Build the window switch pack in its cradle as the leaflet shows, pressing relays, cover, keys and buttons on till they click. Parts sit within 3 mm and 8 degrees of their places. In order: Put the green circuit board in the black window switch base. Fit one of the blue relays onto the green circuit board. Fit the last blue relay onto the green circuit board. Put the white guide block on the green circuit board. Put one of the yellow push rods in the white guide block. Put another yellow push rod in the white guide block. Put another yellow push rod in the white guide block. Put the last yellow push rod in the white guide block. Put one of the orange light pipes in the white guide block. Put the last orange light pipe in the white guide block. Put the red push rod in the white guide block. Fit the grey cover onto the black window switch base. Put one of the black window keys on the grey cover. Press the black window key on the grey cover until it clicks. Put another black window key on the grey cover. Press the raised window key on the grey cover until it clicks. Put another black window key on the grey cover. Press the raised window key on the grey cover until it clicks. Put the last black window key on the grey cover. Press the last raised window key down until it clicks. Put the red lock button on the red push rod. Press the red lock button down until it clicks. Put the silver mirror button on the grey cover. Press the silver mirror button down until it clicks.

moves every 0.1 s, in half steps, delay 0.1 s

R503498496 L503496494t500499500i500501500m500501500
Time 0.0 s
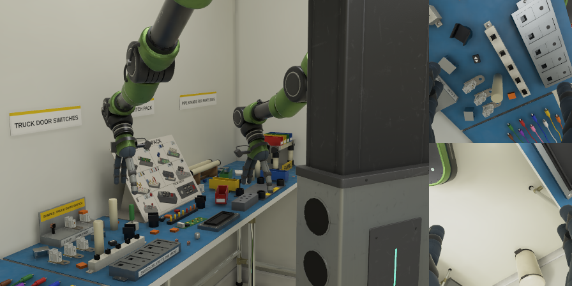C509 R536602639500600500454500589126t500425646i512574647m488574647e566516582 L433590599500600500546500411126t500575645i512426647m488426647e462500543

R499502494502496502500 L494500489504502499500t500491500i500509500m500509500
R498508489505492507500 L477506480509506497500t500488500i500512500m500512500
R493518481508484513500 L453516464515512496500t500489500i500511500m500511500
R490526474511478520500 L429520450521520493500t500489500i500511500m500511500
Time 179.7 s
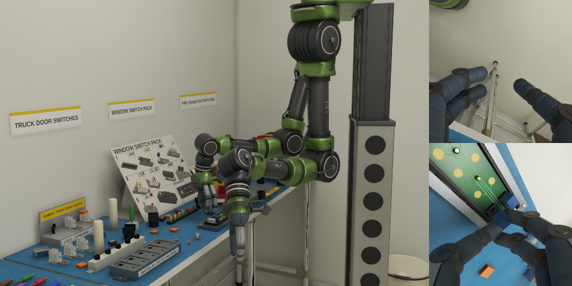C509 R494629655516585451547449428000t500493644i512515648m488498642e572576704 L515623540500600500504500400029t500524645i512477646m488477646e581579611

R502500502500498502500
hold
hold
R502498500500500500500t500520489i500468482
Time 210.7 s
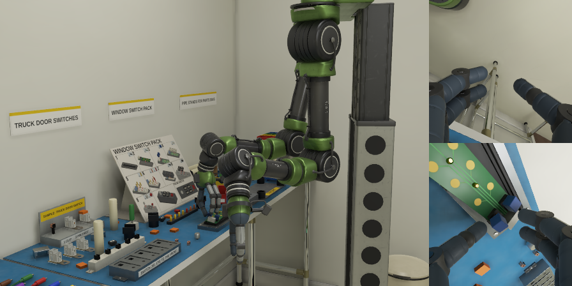C509 R495629655511591460558462428035t500476645i512527647m488529648e575577704 L515623540500600500504500400029t500524645i512477646m488477646e581579611

R518492491526470514500
R520492491526470514500
R520492491526472514500
R520492491526472514500
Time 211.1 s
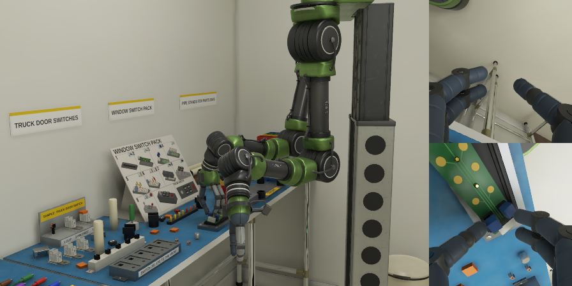C509 R497628653509596474571476434031t500476645i512523647m488524647e577577702 L515623540500600500504500400029t500524645i512477646m488477646e581579611

R518492491524472512500
R517492493522474512500
R515494494519478509500
R513496496515484509500
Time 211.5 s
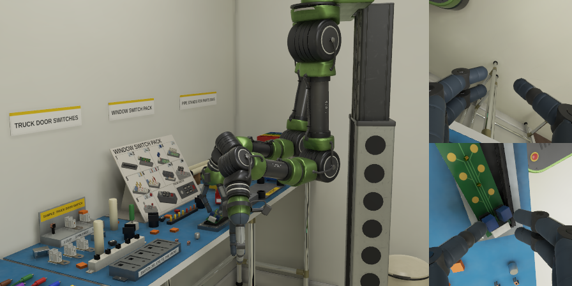C509 R500627652503600493584493446031t500476645i512523647m488523647e579577701 L515623540500600500504500400029t500524645i512477646m488477646e581579611

R507496497509490506500
R504498499
hold
hold
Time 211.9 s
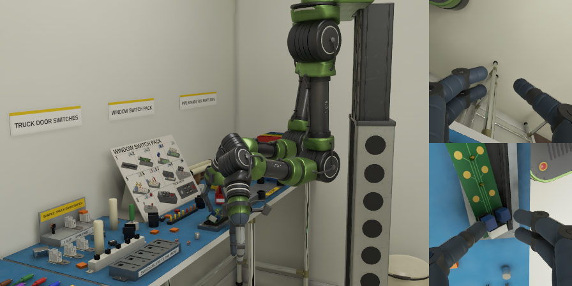C509 R501626651500600500588500453031t500476645i512523647m488523647e580578701 L515623540500600500504500400029t500524645i512477646m488477646e581579611

R500500502
R497502504
R495504503
R493504505
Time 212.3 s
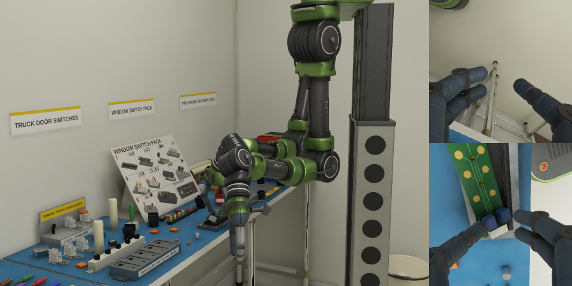C509 R501626651500600500588500453031t500476645i512523647m488523647e580578701 L515623540500600500504500400029t500524645i512477646m488477646e581579611

R493504505
R493504505
R493502503
R493498503
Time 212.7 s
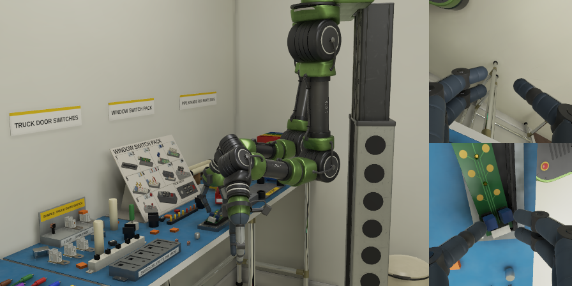C509 R500627652500600500588500453031t500476645i512523647m488523647e580577701 L515623540500600500504500400029t500524645i512477646m488477646e581579611

R495494505
R495492505
R497488504
R500486502
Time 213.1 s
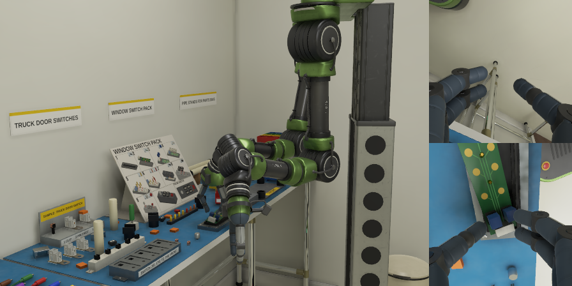C509 R498627652500600500588500453031t500476645i512523647m488523647e579577700 L515623540500600500504500400029t500524645i512477646m488477646e581579611

hold
hold
hold
hold
R509498518497500495500
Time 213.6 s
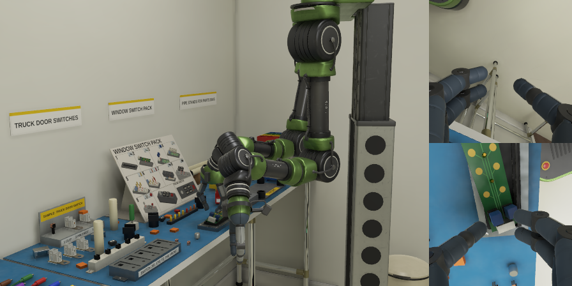C509 R498625652500600500588500453031t500476645i512523647m488523647e579577700 L515623540500600500504500400029t500524645i512477646m488477646e581579611

R518498536494500489500
R530504562492500487500
R538510575492500487500
R540516574
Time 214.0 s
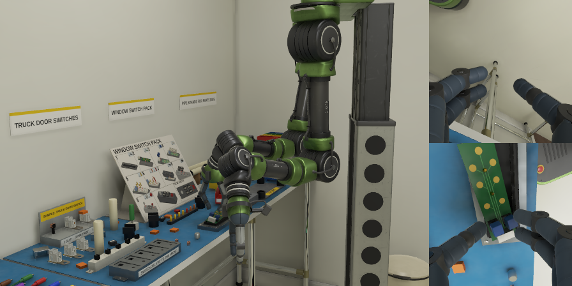C509 R500625657505600497588494453031t500476645i512523647m488523647e581578703 L515623540500600500504500400029t500524645i512477646m488477646e581579611

R534518561
R524522537
R513526518
R507520505
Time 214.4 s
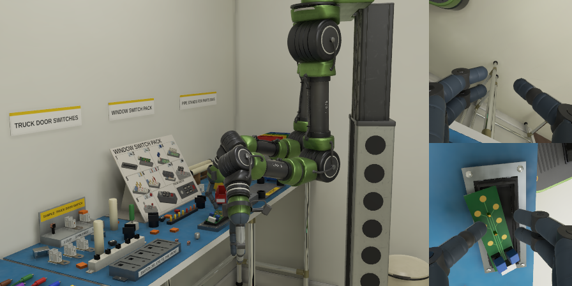C509 R507629669509599495588490453031t500476645i512523647m488523647e589579710 L515623541500600500504500400029t500524645i512477646m488477646e581579611

R508512499
R513502496
R515500496
R515498496
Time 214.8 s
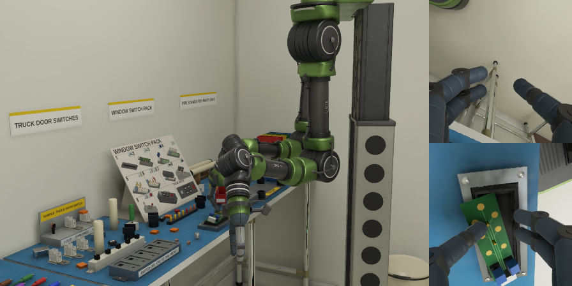C509 R508631669509600495588490453031t500476645i512523647m488523647e590579711 L514623540500600500504500400029t500524645i512477646m488477646e581579610

R513500496
R512502498t500501500
R511504498
R510504500
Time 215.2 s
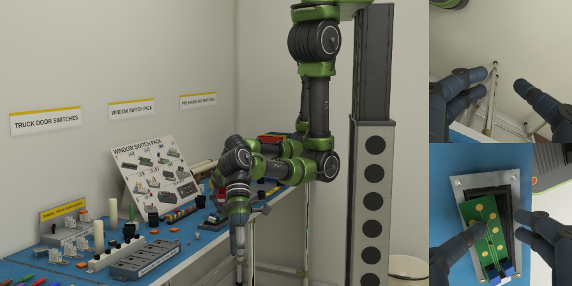C509 R510632668508600495588490453031t500475645i512523647m488523647e591580712 L515623540500600500504500400029t500524645i512477646m488477646e581579611

R508502499
R508502499
R508500499
hold
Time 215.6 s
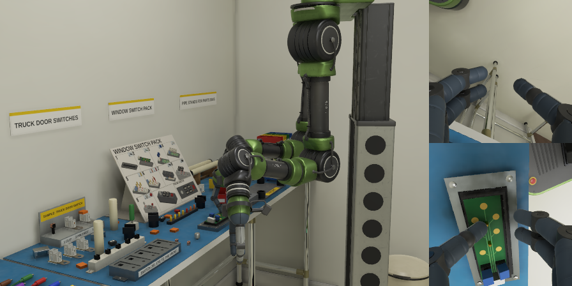C509 R511632668508600495588490453030t500476645i512523647m488523647e592580712 L515623540500600500504500400029t500524645i512477646m488477646e581579611

hold
R500498502
R498496502
R497492504
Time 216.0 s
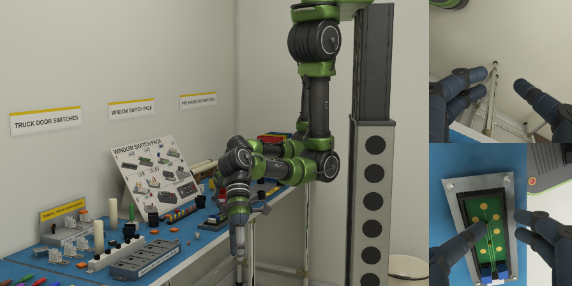C509 R512632668509600495588490453030t500476645i512523647m488523647e592580712 L515623540500600500504500400029t500524645i512477646m488477646e581579611

R497488504
R497484504
R500482502
R502486502
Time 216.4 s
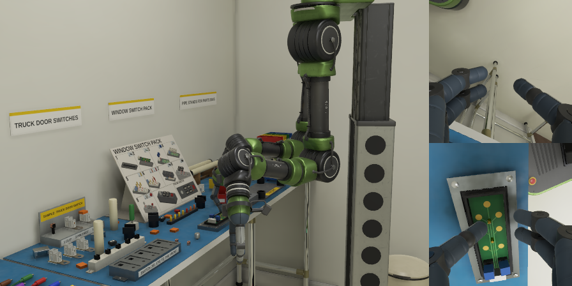C509 R511631668509600495588490453030t500476645i512523647m488523647e592580712 L515623540500600500504500400029t500524645i512477646m488477646e581579611

hold
R502496500
hold
hold
hold
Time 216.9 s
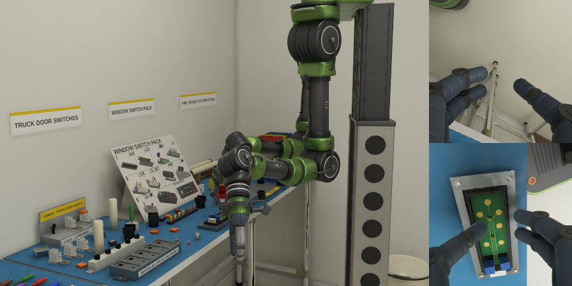C509 R511629668509600495588490453030t500476645i512523647m488523647e592580712 L515623540500600500504500400029t500524645i512477646m488477646e581579611

R489494494501500504500t500504500i500495500m500496500
R472490485505500509500t500505500m500495500
R455486468506500513500i500494500m500495500
R443484454508500513500t500505500i500494500m500495500
R448490445t500505500i500494500m500495500
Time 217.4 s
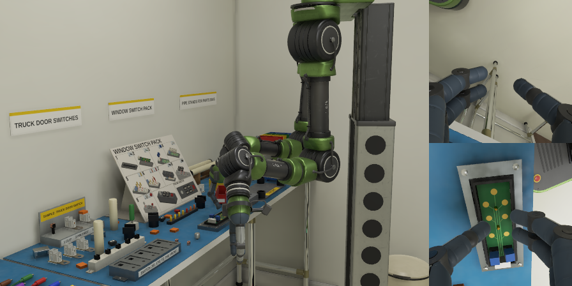C509 R506628666504600497588495453022t500480645i512519647m488519647e588579710 L515623540500600500504500400029t500524645i512477646m488477646e581579611

R460496447503500505500t500505500i500494500m500495500
R475504455t500505500i500495500m500495500
R485506469t500504500m500495500
R492506485t500507498i500494498m500494498
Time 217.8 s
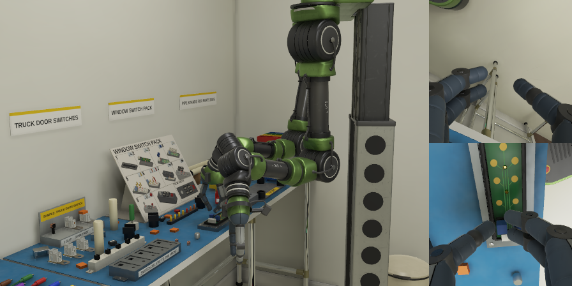C509 R498627656501600500588499452010t500486645i512512647m488514647e580578702 L514623540500600500504500400029t500524645i512477646m488477646e581579611

Rt500502500i500499500m500497500
Rm500499500
hold
hold
R504502501
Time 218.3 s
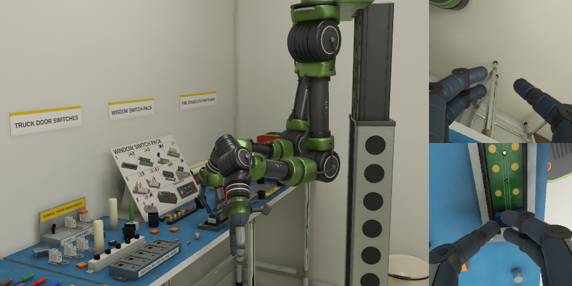C509 R497628654500600500588500452003t500490645i512510647m488510646e578577701 L515623540500600500504500400029t500524645i512477646m488477646e581579611

R504506501500500502500
R504508501
R502506500
R502506500
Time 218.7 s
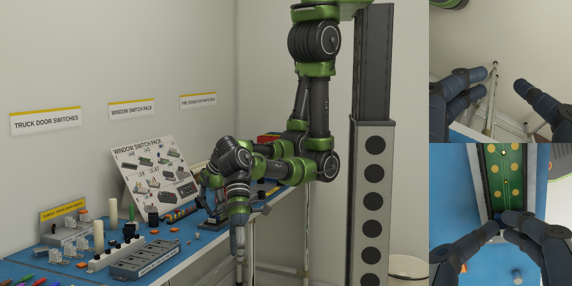C509 R497629654500600500588500452003t500489645i512510647m488510646e579577701 L515623540500600500504500400029t500524645i512477646m488477646e581579611

R502506500
R502508502t500499500
R502508502
R502508502
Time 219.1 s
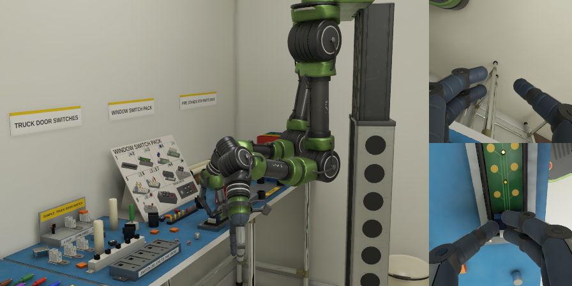C509 R497629654500600500588500452003t500489645i512510646m488510646e579577701 L515623540500600500504500400029t500524645i512477646m488477646e581579611

hold
Rt500499501
hold
hold
R502510502
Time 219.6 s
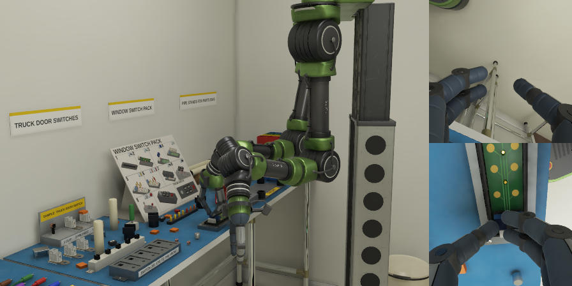C509 R497629654500600500588500452003t500489645i512510646m488510646e579577701 L515623540500600500504500400029t500524645i512477646m488477646e581579611

R502514502i500501501
R502516502
R502518502
R502518502t500498501
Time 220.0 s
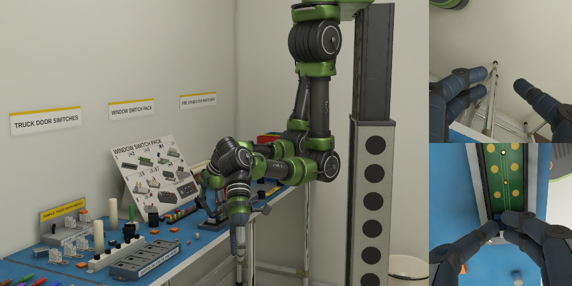C509 R497630654499600500588500452003t500489645i512510646m488510646e579577701 L515623540500600500504500400029t500524645i512477646m488477646e581579611

R502520502
hold
Rm500501501
Ri500501502
hold
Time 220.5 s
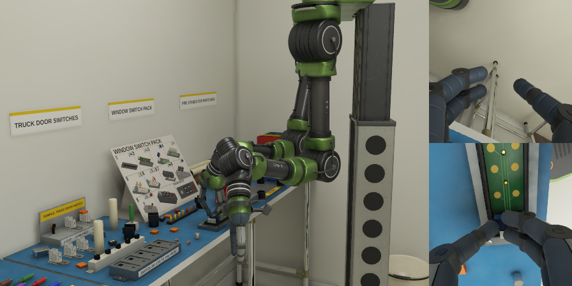C509 R497630654499600500588501452004t500489645i512510646m488510646e579577701 L515623540500600500504500400029t500524645i512477646m488477646e581579611

hold
R502522502
R502524502
R504526503
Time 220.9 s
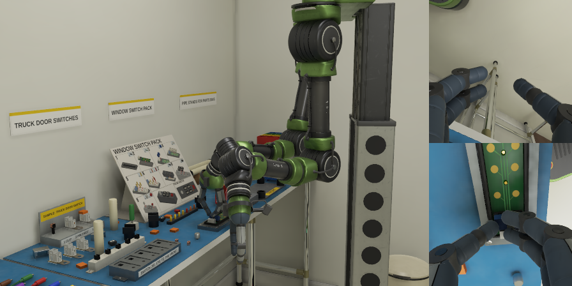C509 R497630654499600500588501452004t500489645i512510646m488510647e579577701 L515623540500600500504500400029t500524645i512477646m488477646e581579611

R504528503
Ri500502502m500501500
Rt500499501i500503503
hold
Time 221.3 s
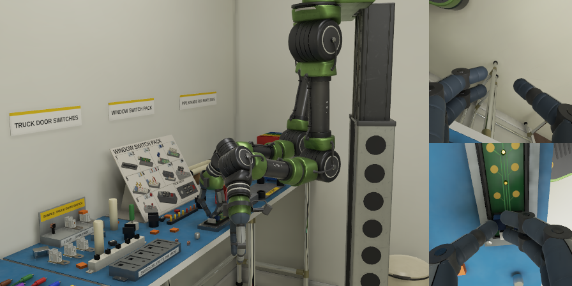C509 R497631654499600500588501452004t500488646i512509646m488509646e579577701 L515623540500600500504500400029t500524645i512477646m488477646e581579611

hold
R504518503i500504503m500502501
R502512502
R502506502t500500501
R502500502i500505503
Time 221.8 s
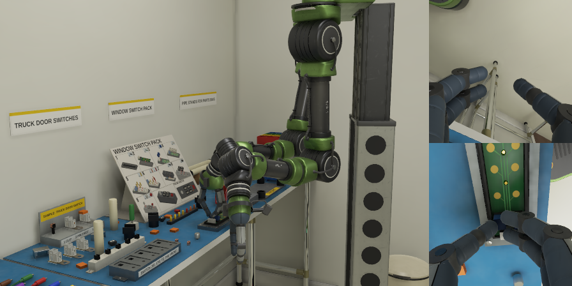C509 R497631654499600500588501452004t500488646i512509646m488510646e579577701 L515623540500600500504500400029t500524645i512477646m488477646e581579611

R502494500
R504490501
R506488499
R511486498t500501499i500502500m500499499
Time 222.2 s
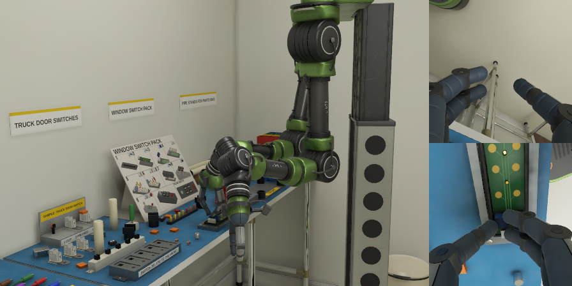C509 R497630654500600500588500452006t500488647i512511648m488511647e579577701 L514623540500600500504500400029t500524645i512477646m488477646e581579610

R517488493i500498499
R524492490i500497498
R526498490
R522502490
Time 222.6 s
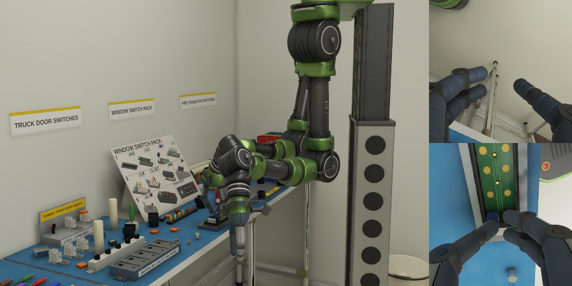C509 R500628652500600500588500452004t500489646i512511647m488510646e580578701 L515623540500600500504500400029t500524645i512477646m488477646e581579611

R515506492
R511508496
R506508501
R504508501
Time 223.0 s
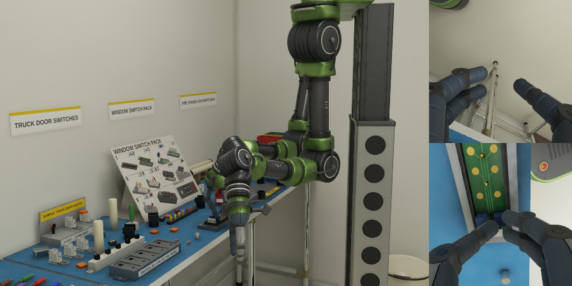C509 R502629651500600500588500452004t500489646i512510647m488510646e581578701 L515623540500600500504500400029t500524645i512477646m488477646e581579611

R502510502
R502512502
R502512502
R502516502
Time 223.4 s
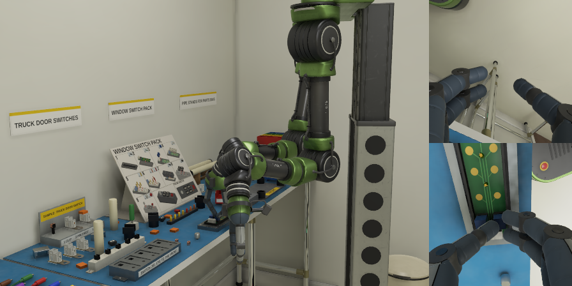C509 R502630651499600500588501452003t500490645i512510647m488510646e581578701 L515623540500600500504500400029t500524645i512477646m488477646e581579611

R504520503
R506522503t500498501
R506522503
Ri500499500m500500501
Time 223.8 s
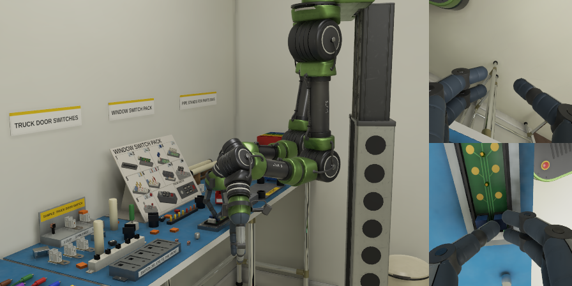C509 R502631651499600500588501452003t500490644i512511647m488510646e581578701 L515623540500600500504500400029t500524645i512477646m488477646e581579611

Rt500500501i500498499m500499499
Rt500502500i500495499m500497499
hold
Rt500502499
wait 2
R504512503
R504506503
R502500502t500503500
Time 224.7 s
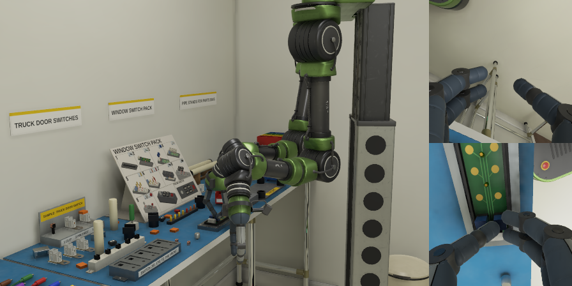C509 R502631651499600500588501452002t500490643i512510646m488509646e581578701 L515623540500600500504500400029t500524645i512477646m488477646e581579611

R502494500
R502490500
R502486500i500497498
R502478502t500498500i500501499m500502500
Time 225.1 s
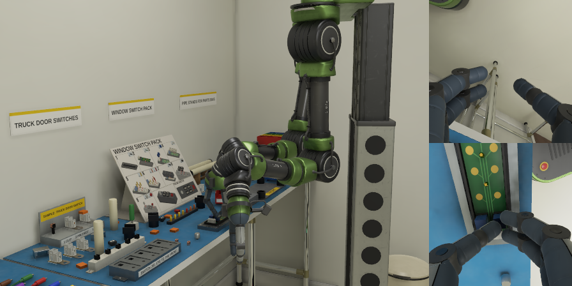C509 R502630651500600500588500452000t500492644i512508646m488508645e581578701 L514623540500600500504500400029t500524645i512477646m488477646e581579610

R502474502t500491501i500508500m500508501
Rt500487502i500512501m500512501
hold
hold
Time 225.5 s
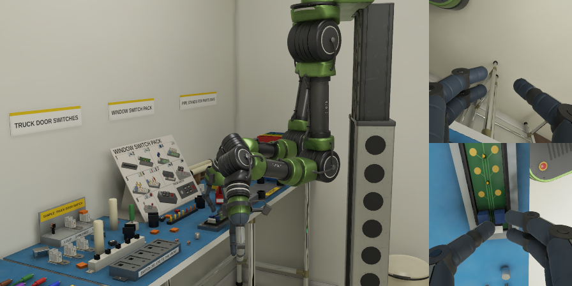C509 R502626651500600500588500452016t500483645i512516646m488516646e581578701 L515623540500600500504500400029t500524645i512477646m488477646e581579610

R502498500
hold
R504496503 L502496502
R505484509 L499482506
R507472517t500504500i500496500m500496500 L494468513t500505500i500495500m500495500
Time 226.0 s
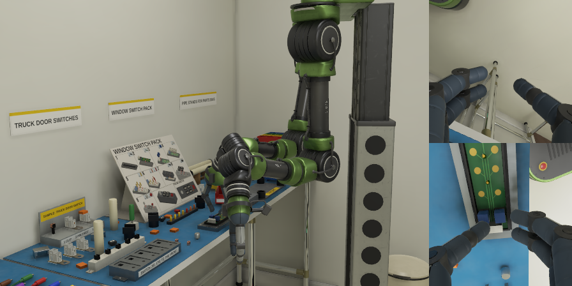C509 R502626651500600500588500452023t500479646i512520647m488520646e581578701 L515623540500600500504500400029t500524645i512477646m488477646e581579611

R513470533t500505500i500495500m500495500 L483460528t500512500i500488500m500488500
R519478546500502500500t500502500i500498500m500498500 L472464544500502500500
R522486552500514500500t500507497i500494498m500495498 L461466562500510500500
R521490554500528500500t500501500i500499500m500499500 L453468573500518500500i500497500m500497500
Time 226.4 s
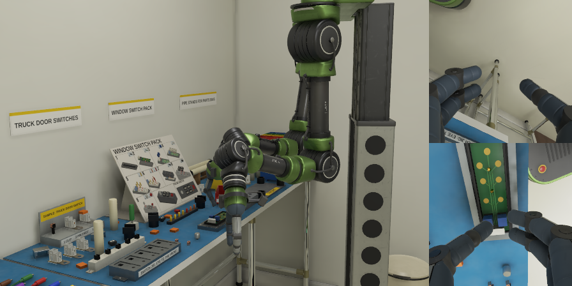C509 R503622655500600500588500452017t500483646i512516647m488516647e583578704 L512618543500600500504500400043t500531645i512471646m488471646e581579610

R525492567500538500500t500508497i500494498m500494498 L445466586502520500500
R531492582500542500500t500512495i500490497m500491497 L437464597502520500500
R538490600500544500500t500515494i500488496m500489496 L432462604502520500500
R542490611500544500500t500494503i500504502m500504502 L431462606502520500500
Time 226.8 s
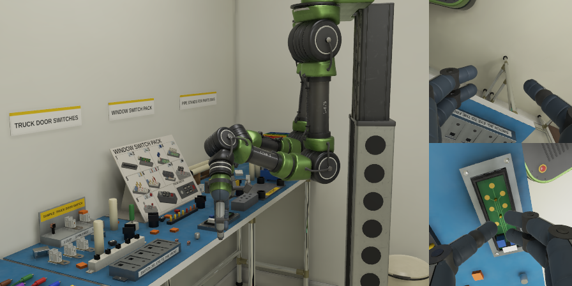C509 R508620667499600499577500436003t500490643i512511645m488511645e588579709 L502611559500600500493500400053t500535645i512466646m488466646e580580608

R546492615502544498500 L431462606502520500500
R546492615502544498500 L431462606502518500500
R544492615502546500500 L430462606502518500500
R543490617500546500500 L430462604504518501500
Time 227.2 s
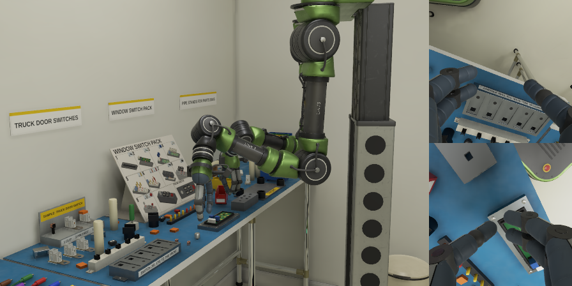C509 R515618687500600499556500417010t500486645i512513646m488513646e598580716 L489604578500600500481500402053t500535645i512466646m488466646e572580605

R545490617500544500500 L430462604504520501500
R546490615502544498500 L432462604502520498500
R546492615502544498500 L431462606502520500500
R544492615502544500500 L432460604502518500500
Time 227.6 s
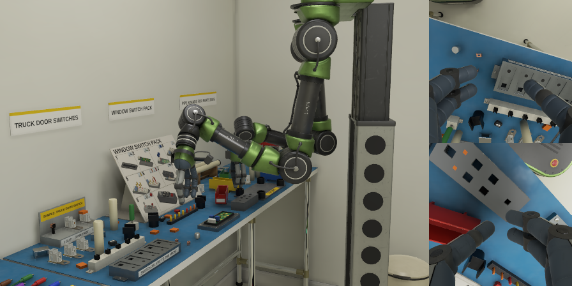C509 R523617708500600499531499405013t500485646i512514647m488514647e608579719 L476598597501600501469501405053t500535645i512466646m488466646e559578607

R544492615502544500500 L432462604502518500500
R544490615502544500500 L430462604502518500500
R544490613502546500500 L432462604502520500500
R543492607502546500500 L432460604502520500500
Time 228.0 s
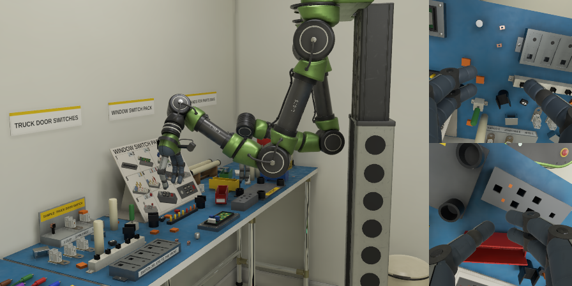C509 R531615729500600499504499400013t500485646i512514647m488515647e616577715 L464591616501600501459502409053t500535645i512466646m488466646e545574613

R541492596502544498500 L432460604502520500500
R540492586502544498500 L430462604502518500500
R545492583500540498500 L430462604502518500500
R553492586500538500500 L432462602502518500500
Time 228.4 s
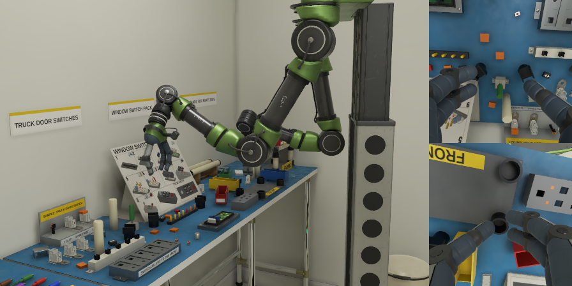C509 R538614747500600499476499403013t500485646i512514647m488515647e616577709 L451585635502600502448502415053t500535645i512466646m488466646e531567622

R566492592502536500500 L434462601502518500500
R577490596502536500500 L440464593502518500500
R589490596502538498500 L451470575502514502500
R594490593502540498500 L467478551502510502500
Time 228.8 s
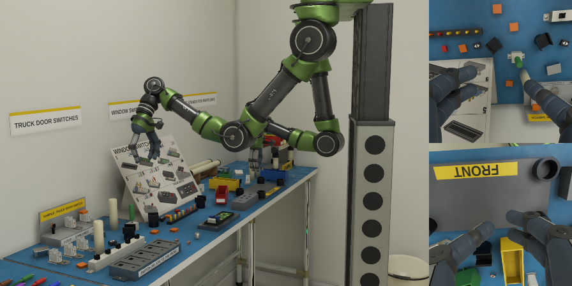C509 R549613763499600499454499411013t500485646i512514647m488515647e612577703 L439578653503600502439503421053t500535645i512466646m488466646e519557632

R597490585502542498500 L481488527
R593490576502540498500
R575492561502532498500
R554494543500522498500
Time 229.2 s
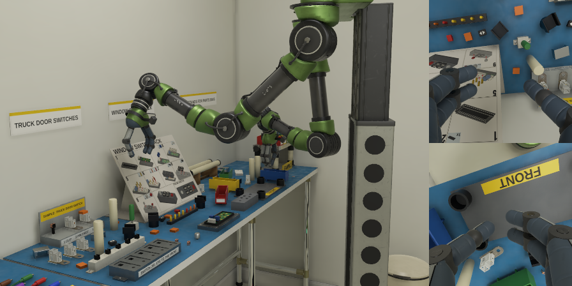C509 R565611778499600499433499426013t500485646i512514647m488515647e606578700 L434576660502600502435503424053t500535645i512466646m488466646e515552636

R530496525500512498500
R512498510
hold
L502498498
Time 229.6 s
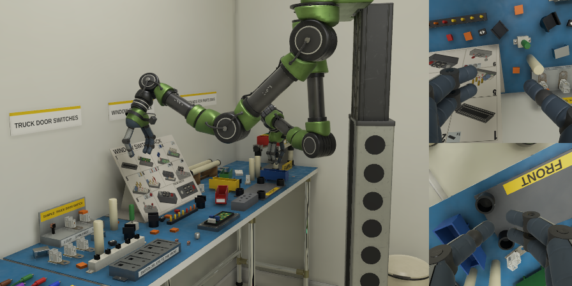C509 R572610785500600499426499433013t500485646i512514647m488515647e602579702 L434576660502600502435503424053t500535645i512466646m488466646e515552636

hold
hold
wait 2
R501498496 L503498496
hold
